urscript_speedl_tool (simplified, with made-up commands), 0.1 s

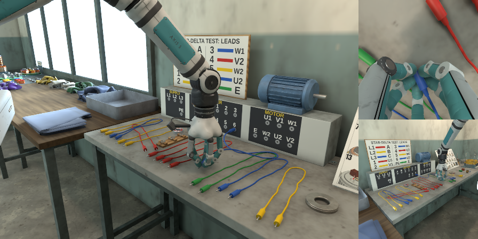R 71 375 736, 0 100 -1, 82 1 58, 18, tips 0 -17 145, 13 -4 146, 11 13 145, -11 13 145, -11 -3 146. Camera 403, 0 31 95, 100 1 0

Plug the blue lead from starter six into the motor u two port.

speedl(in_tool([0.002, 0.016, -0.006, 0.00, 0.00, 0.00]), a=5)
rq_move(255)
set_thumb([0.000, 0.000, 0.000])
set_index([-0.014, 0.004, -0.010])
set_middle([-0.010, -0.008, -0.006])
set_ring([0.000, 0.000, 0.000])
set_little([0.014, 0.004, -0.008])
